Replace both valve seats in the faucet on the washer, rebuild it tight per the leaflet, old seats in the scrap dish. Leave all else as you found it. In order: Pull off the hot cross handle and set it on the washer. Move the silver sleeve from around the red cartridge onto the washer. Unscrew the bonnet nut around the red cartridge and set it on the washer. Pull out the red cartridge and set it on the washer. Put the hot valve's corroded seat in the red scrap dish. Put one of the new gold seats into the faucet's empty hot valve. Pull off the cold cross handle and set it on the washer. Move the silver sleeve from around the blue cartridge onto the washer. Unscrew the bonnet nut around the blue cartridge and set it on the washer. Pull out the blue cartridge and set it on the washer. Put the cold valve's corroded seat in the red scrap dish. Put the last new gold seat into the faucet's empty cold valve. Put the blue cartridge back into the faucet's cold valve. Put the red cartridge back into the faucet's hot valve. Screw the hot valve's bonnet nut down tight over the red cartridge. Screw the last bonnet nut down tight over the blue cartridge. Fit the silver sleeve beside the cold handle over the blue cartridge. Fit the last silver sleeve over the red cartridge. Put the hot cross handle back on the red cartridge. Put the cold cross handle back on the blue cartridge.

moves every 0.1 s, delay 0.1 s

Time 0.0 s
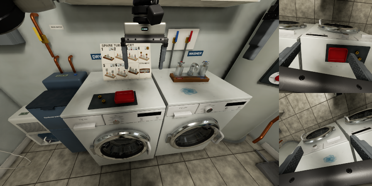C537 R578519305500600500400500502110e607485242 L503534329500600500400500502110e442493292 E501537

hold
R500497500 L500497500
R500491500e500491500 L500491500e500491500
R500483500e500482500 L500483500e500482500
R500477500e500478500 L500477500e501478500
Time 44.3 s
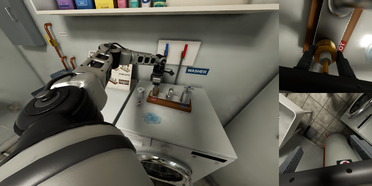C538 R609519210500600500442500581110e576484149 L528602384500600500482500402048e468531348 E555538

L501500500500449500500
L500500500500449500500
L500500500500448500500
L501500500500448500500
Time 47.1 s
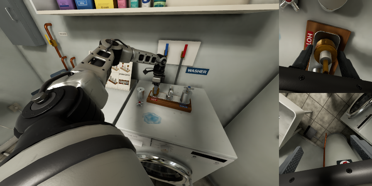C538 R609519210500600500442500581110e576484149 L529602384500600500542500591058e469527348 E555538

L499501500500552500500e499501500
L500500500500551500500
L501499500500551500500
L500500500500551500500
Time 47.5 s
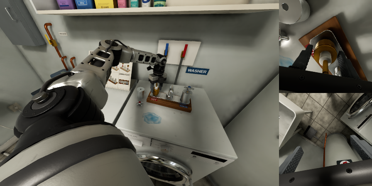C538 R609519210500600500442500581110e576484149 L529602384500600500594500534058e469528348 E555538

L500500500500552500500
L500500500500552500500e500500500
L500500500500551500500
L500500500500551500500
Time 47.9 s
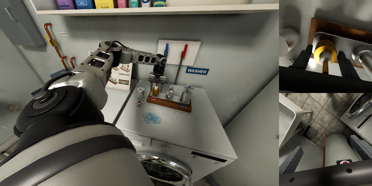C538 R609519210500600500442500581110e576484149 L528602384500600500591500458058e469529348 E555538

L500501500500552500500
L500500500500552500500
L500500500499551500500
L500500500499551500500e500498499
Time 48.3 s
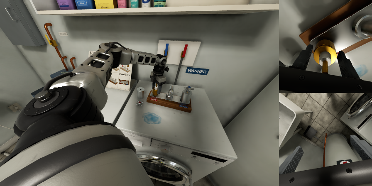C538 R609519210500600500442500581110e576484149 L528602384500600500534500406058e468530348 E555538

L500500500500552499500
L501499500500552499500
L500500500500551500500
L500500500500551500500
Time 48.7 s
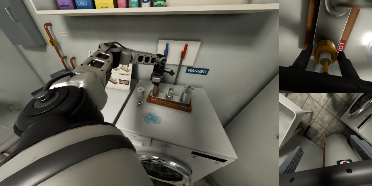C538 R609519210500600500442500581110e576484149 L529602384500600500466500406058e468530348 E555538

L500500500500552500500
L499500500500552500500
L499500500500551500500e500499500
L500500500500551500500
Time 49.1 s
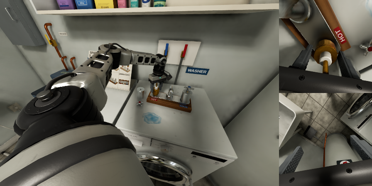C538 R609519210500600500442500581110e576484149 L528602384500600500406500466058e468532348 E555538

L501500500500552500500
L500501500500548500500
L499501500500530500500
hold
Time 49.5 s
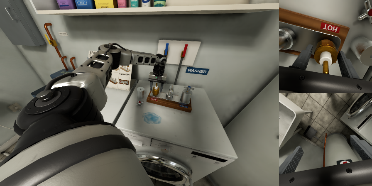C538 R609518210500600500442500581110e576484149 L528602384500600500405500532058e468532348 E555538

hold
L500499500500500500460
L500500500500500500460
L500500500500500500460
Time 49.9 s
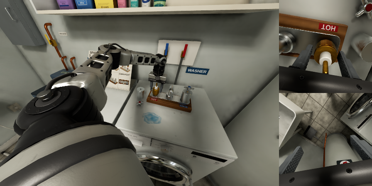C538 R609518210500600500442500581110e576484149 L528602384500600500409500541048e468532348 E555538

L501500500500499500490
L501500500500496500490
L501500500500478500490
L501500500500459500500e502497500
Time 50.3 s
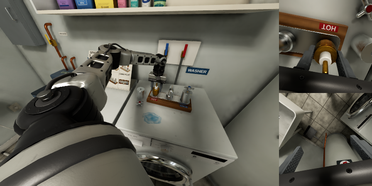C538 R609518210500600500442500581110e576484149 L528602384500600500408500538048e468532348 E555538

L501500500500450500500
L500500500500448500500
L500500500500448500500
L500500500500449500500
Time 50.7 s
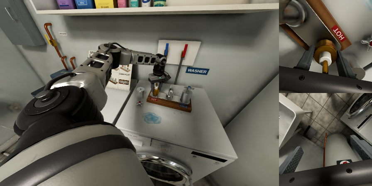C538 R609518210500600500442500581110e576484149 L528602384500600500408500461048e468531348 E555538

L500500500500449500500e502495500
L500500500500448500500
L500500500500448500500
L500499500500448500500
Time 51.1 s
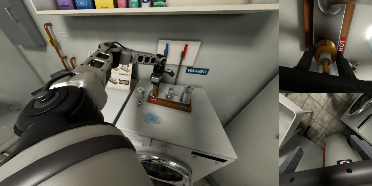C538 R609519210500600500442500581110e576484149 L528602384500600500463500407048e468530348 E555538

L500499500500448500500
L500499500500449500500
L500499500500449500500
L500499500500448500500e502496500
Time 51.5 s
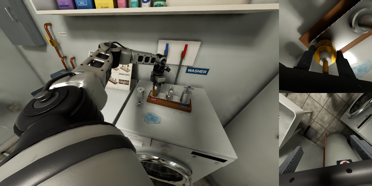C538 R609519210500600500442500581110e576484149 L528602384500600500530500405048e468530348 E555538

L500499500500448500500
L500499500500448500500
L500499500500448500500
L500499500500449500500
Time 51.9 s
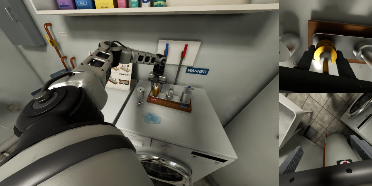C538 R609519210500600500442500581110e576484149 L528602384500600500593500463048e468529348 E555538

L500499500500449500500e503495500
L501499500500448500500
L501499500500448500500
L501499500500448500500
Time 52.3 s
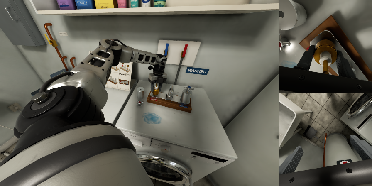C538 R609519210500600500442500581110e576484149 L528602384500600500595500530048e469528348 E555538

L501499500500448500500
L501499500500449500500
L500499500500449500500
L500498500500452500500e501494499
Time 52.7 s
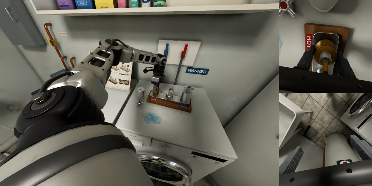C538 R609519210500600500442500581110e576484149 L528601384500600500546500589048e469527348 E555538

L501497500500470500500
L501495500500490500500
hold
hold
